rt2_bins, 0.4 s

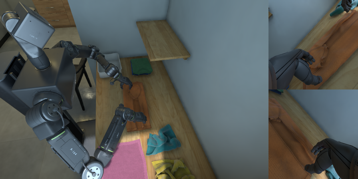R 475 -139 57, 1 0 -100, 99 16 1, 40, tips 13 13 105, 17 65 106, 4 66 105, -11 66 102, -23 68 92. L 429 146 55, 0 0 -100, -99 16 0, 45, tips 13 -10 105, 18 -68 105, 4 -68 105, -10 -68 102, -23 -70 92. Base. Camera 371 -509 864, 12 61 -78, 99 -17 2

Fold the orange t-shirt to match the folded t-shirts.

0 127 131 136 129 128 135 128 128 128 128 128 128 128 128 128 128 128 128 128 128 128 128 126 131 134 127 129 122 112 128 128 128 128 128 128 128 128 128 128 128 128 128 128 128 128 128 128
